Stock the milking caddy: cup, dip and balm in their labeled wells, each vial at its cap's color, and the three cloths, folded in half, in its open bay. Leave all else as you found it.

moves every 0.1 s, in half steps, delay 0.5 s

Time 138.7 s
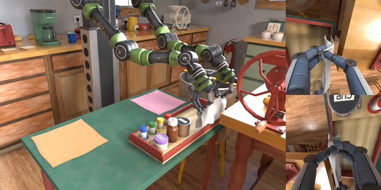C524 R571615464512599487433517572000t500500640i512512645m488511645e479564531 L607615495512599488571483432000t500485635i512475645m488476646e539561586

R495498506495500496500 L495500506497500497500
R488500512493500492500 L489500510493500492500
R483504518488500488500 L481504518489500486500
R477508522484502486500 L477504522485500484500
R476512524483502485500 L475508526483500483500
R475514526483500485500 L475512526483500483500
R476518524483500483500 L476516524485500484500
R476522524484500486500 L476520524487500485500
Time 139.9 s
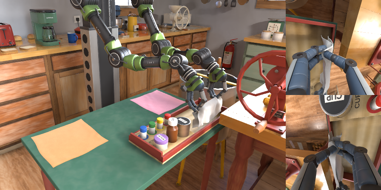C524 R566617469524594474436535569000t500500640i512512645m488511645e467578541 L602617500525594476568465435000t500485635i512475645m488476646e529576598

R477528520492500494500 L477528520493500492500
R480528519494500495500 L479526521494500493500
R480528519495500496500 L479528521
R479528521497500497500 L479526521497500497500
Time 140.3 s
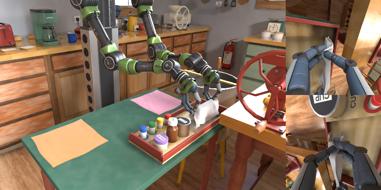C524 R562622473530590467439544566000t500500640i512512645m488511645e460584546 L598621503532590469565456438000t500485635i512475645m488476646e524583605

R479528521 L479526521
R479526521 L479526521
R477526520 L479526521
R477524520 L479526521
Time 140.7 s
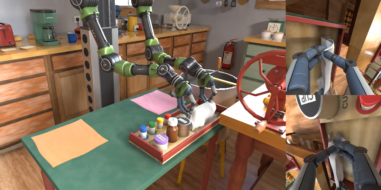C524 R559627476533587464441549564000t500500640i512512645m488511645e454587550 L595626507536587466563451440000t500485635i512475645m488476646e520586611

R477524520 L480522519
R481520518 L481518518
R484516515 L484514515
R489510510 L489510510
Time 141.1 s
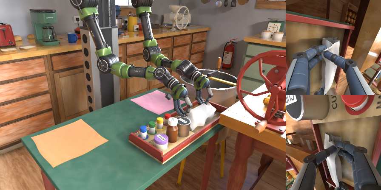C524 R556632479534587463441550564000t500500640i512512645m488511645e450590553 L591631510537586466562450440000t500485635i512475645m488476646e517589615

R495504506
L496502505
hold
hold
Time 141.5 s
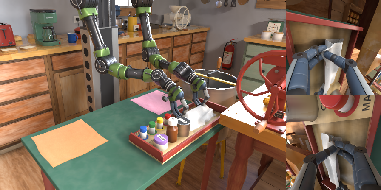C524 R552636482534587463441550564000t500500640i512512645m488511645e447591555 L588635513537587466563450440000t500485635i512475645m488476646e515590618

hold
hold
hold
hold
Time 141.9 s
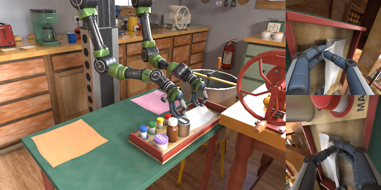C524 R552637483534587463441550564000t500500640i512512645m488511645e446591556 L587636514536587466563450440000t500485635i512475645m488476646e514591619

hold
hold
R493496506 L496498505
R489494510 L491496509
R485492513 L488496512
R487492514 L485492513
R491492509
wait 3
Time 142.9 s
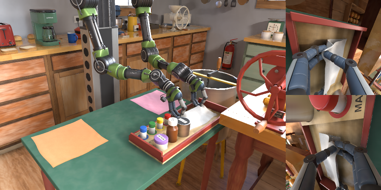C524 R550636484534587463441550564000t500500640i512512645m488511645e445592557 L586636515536587466563450440000t500485635i512475645m488476646e513591620

hold
hold
Rt500511494i500488495m500487494 Lt500498499i500512497m500514496
Rt500498500i500497498m500496498 Lt500514506i500508499m500509498
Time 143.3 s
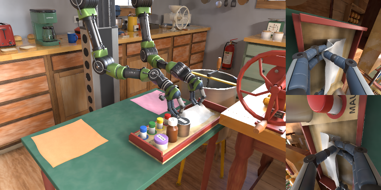C524 R549635485534587463441550564000t500500640i512512645m488511645e444592557 L585635516536587466562450440000t500485635i512475645m488476646e512591621

Rt500482504i500507501m500508501 Lt500532509i500503500m500503500
Rt500477505i500511502m500512502 Lt500536510i500501501m500500501
Rt500479504i500512502m500512502 Lt500529505
Rt500490502i500507501 Lt500514502
Lt500504500
Rm500501500 Lm500499500
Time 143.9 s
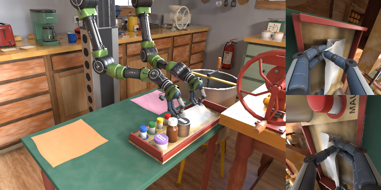C524 R549635485534587463441550564000t500498641i512512644m488511645e444592557 L585635516536587466563450440000t500491637i512477646m488479646e512591621

hold
hold
hold
hold
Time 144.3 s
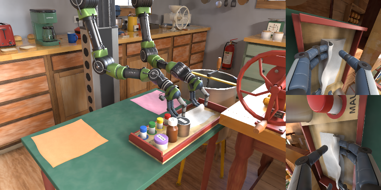C524 R549635485534587463441550564031t500476646i512523646m488523647e444592557 L585635516536587466563450440030t500524645i512477647m488478647e512591621

L499500502
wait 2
R496492505 L496492505
R491484509 L492484507
R484474515 L485472513
R480466519 L481466518
R477456522503500503500 L476456524503500503500
R472450527507500508500t500496500i500504500m500504500 L471452529507500508500t500504500i500495500m500496500
R467444533512500512500t500490500i500510500m500510500 L467444533514500513500t500510500i500490500m500490500
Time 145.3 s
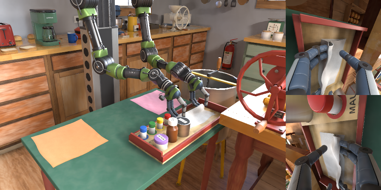C524 R549635486534587463441550564031t500476646i512523646m488523647e443593558 L585634516536587466562450440030t500524645i512477647m488477647e512592622

R463442538517500517500 L462442535517500517500
R460446539518500519500i500506500 L460444539518500519500
R460450539519500520500 L460450539518500519500
R464462534517500517500 L464462534517500517500
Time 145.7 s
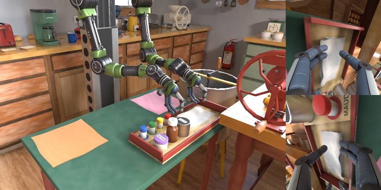C524 R545628489533588465441548565032t500475646i512524646m488524647e440594560 L581628520535588467563452440031t500525645i512476647m488476647e510593625

R474472528514500513500 L472472527514500513500
R483484517 L482484516509500509500
hold
hold
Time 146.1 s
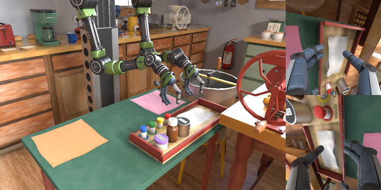C524 R539619496523593473436536569050t500466646i512533646m488533647e439594560 L575619526526593475568464436049t500534645i512468647m488467647e510593626

hold
hold
hold
R500500500
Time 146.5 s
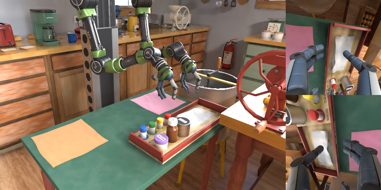C524 R535616499518596479435528570050t500466646i512533646m488533647e440594560 L571615529520596481570473434050t500534645i512467647m488467647e510593625

hold
hold
hold
hold
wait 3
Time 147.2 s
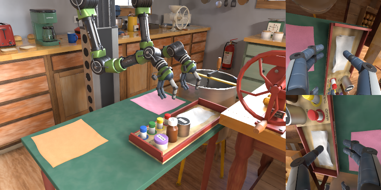C524 R535616499518596479435528570050t500466646i512533646m488533647e440594560 L571615529520596482570473434050t500534645i512467647m488467647e510593625

hold
R490502513503500503500t500497500i500503500m500503500 L491502514501500503500t500503500i500497500m500497500
R479504526505500504500t500489500i500511500m500511500 L480506528505500504500t500511500i500489500m500489500
R466510544507500508500 L467512547507500508500
R459514556511500510500 L456516557508502510500
R453520564513500510500 L452520561510502511500
R453522564513500510500 L451524563510502511500
R454526562513502510500 L451528563510500511500
R454528560511502510500 L452530561510500511500
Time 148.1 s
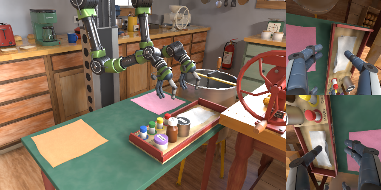C524 R533617502516597481434525571066t500458646i512541647m488541647e438594561 L569616533518597484570476433066t500542645i512459647m488459647e509593627

R453530560511502510500 L452532561510502511500
R450534561511500510500 L451534563511502510500
R450538561511500510500 L448538564511502510500
R450542561511500510500 L448540564509502509500
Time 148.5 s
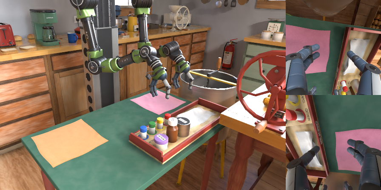C524 R525620513510599488433516573072t500455646i512543646m488544647e432595565 L560620544511599489571484431071t500545645i512457647m488457647e504595635

R454546556510502507500 L452546557509502509500
R461550546508502506500 L459550550507502508500
R474552532 L471554533
R483552518503500503500 L482554520503500503500
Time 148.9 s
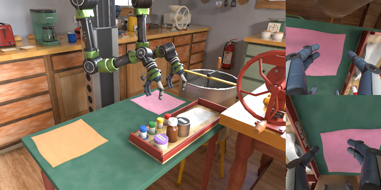C524 R516626523505600494433507574072t500455646i512544646m488544647e424596568 L552626554506600495571492430071t500545645i512457647m488457647e500596644

R491548509 L491546509
R496538505 L496536505
R499522502 L498522504
hold
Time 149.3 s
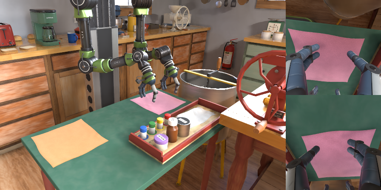C524 R510635532501600499433501575072t500455646i512544646m488544647e417596571 L545635563501600499570499429071t500545645i512457647m488457647e496596653

hold
hold
hold
hold
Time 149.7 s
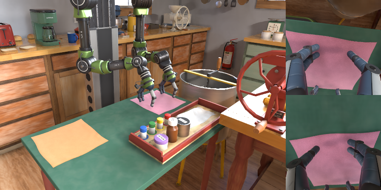C524 R509642533500600500433500575072t500455646i512544646m488544647e415596571 L544642564500600500571500429071t500545645i512457647m488457647e495596655

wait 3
R497500501
R497504501 L498504499
R497508501 L498508499
R499510502 L497512501
R499510502 L499510502
R499510502 L499508502
R499508502 L499508502
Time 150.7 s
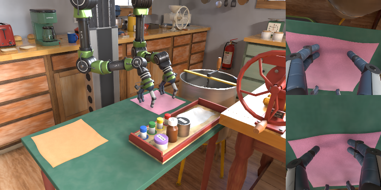C524 R509642533500600500433500574072t500455646i512544646m488544647e415596571 L544642564500600500571500429071t500545645i512457647m488457647e495596655

hold
Li500499500
L499506502m500499500
R499506502t500503500i500496501m500497501 Lt500496500i500503500m500503500
